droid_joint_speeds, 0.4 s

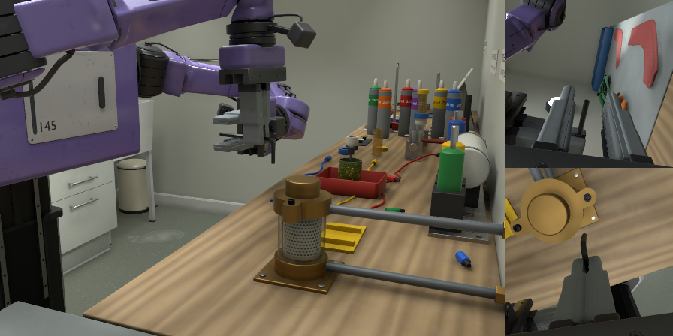R joints 98 16 102 86 -39 -130 -57, 490 1 210, 5 0 -100, -8 -100 0, 4. L joints 73 64 95 120 6 -39 1, 424 22 204, 0 -100 -1, 0 1 -100, 30. Torso joints 720. Base. Camera 834 -613 323, -48 85 -22, 87 50 0

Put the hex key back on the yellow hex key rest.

[0.00, 0.02, 0.00, 0.02, 0.00, 0.01, -0.03, 1.00, 0.02, -0.09, -0.02, -0.01, -0.03, 0.09, -0.02, 0.69, 0.000, 0.000, 0.000, 0.000]
